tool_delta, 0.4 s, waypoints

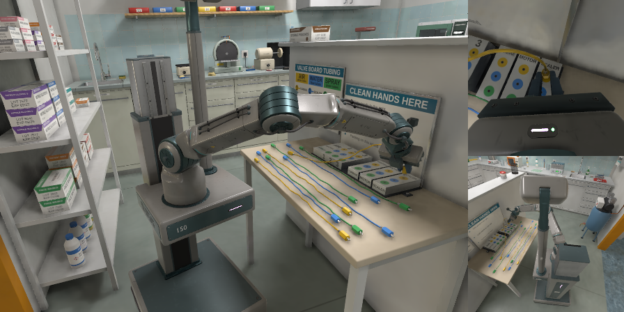R 547 413 850, 50 76 42, 66 -2 -75, 16. Base. Camera 1193, -2 37 93, 100 5 0

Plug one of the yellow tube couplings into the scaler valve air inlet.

R489500512500500500484 B500500500
